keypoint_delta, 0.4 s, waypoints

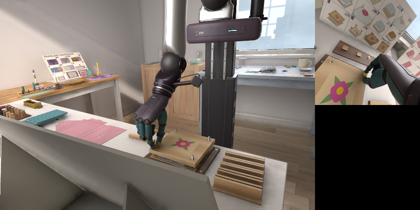R -24 277 495, 1 100 0, -70 0 -72, 4, tips 13 31 124, 16 58 126, 6 44 73, -10 41 65, -21 40 59. Base. Camera 331, -2 31 95, 100 6 0

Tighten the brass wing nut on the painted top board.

R502500500498500491496500510t502503500i500502500m500500501r500500499l500500500 B500500500
